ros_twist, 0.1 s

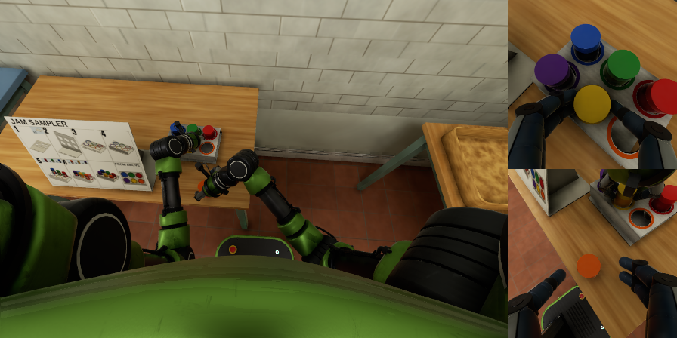R 339 187 123, 30 46 -84, 84 -54 0, 76, tips 0 -47 145, 12 46 147, -12 46 147. L 527 300 70, 43 31 -85, 54 -84 -3, 42, tips 0 30 145, 12 -29 146, -12 -30 146. Base. Camera 92 4 821, 41 2 -91, 6 -100 0

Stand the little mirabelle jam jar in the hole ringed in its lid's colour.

right_twist: {linear: {x: 0.000, y: 0.000, z: 0.000}, angular: {x: 0.00, y: 0.00, z: 0.00}}
right_gripper: {position: 0.077}
right_thumb: {thumb_x: 0.000, thumb_y: 0.000, thumb_z: 0.000}
right_index: {index_x: 0.000, index_y: 0.000, index_z: 0.000}
right_middle: {middle_x: 0.000, middle_y: 0.000, middle_z: 0.000}
left_twist: {linear: {x: 0.000, y: 0.000, z: 0.000}, angular: {x: 0.00, y: 0.00, z: 0.00}}
left_gripper: {position: 0.047}
left_thumb: {thumb_x: 0.000, thumb_y: 0.017, thumb_z: 0.000}
left_index: {index_x: 0.000, index_y: -0.023, index_z: 0.001}
left_middle: {middle_x: 0.000, middle_y: -0.018, middle_z: 0.000}
cmd_vel: {linear: {x: 0.000, y: 0.000}, angular: {z: 0.00}}
